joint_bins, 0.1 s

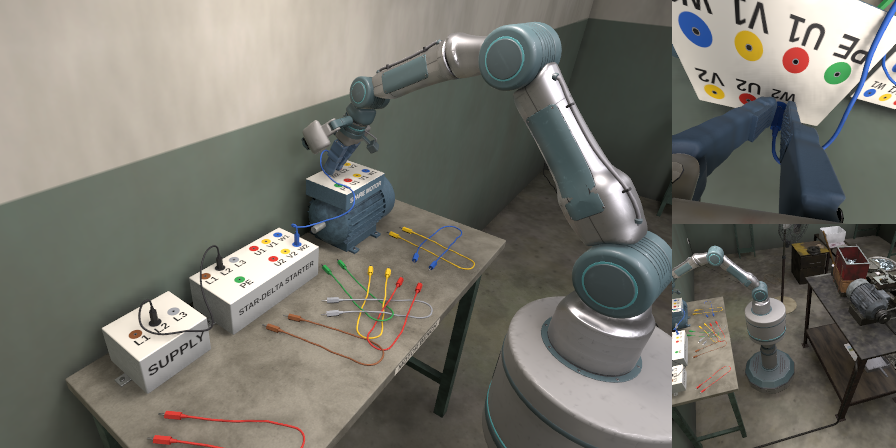R joints -7 37 82 10 38 -16, 748 117 219, 40 16 -90, -30 95 4, 11. Torso joints 179. Base. Camera -196 765 731, 70 -50 -52, -56 -83 4

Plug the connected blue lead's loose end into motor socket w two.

128 128 127 128 129 128 20 128 128 128 128
